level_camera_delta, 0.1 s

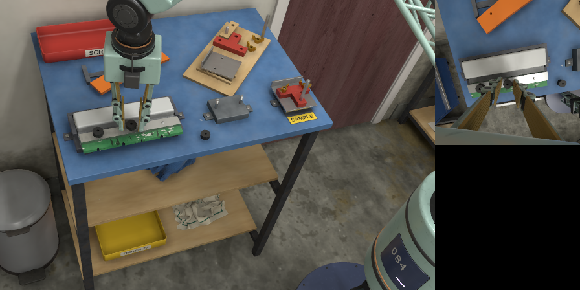R -73 918 815, 0 100 0, 100 0 7, 34. Camera 1869, 12 76 63, 99 -15 0

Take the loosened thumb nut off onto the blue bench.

R500500500500542500501
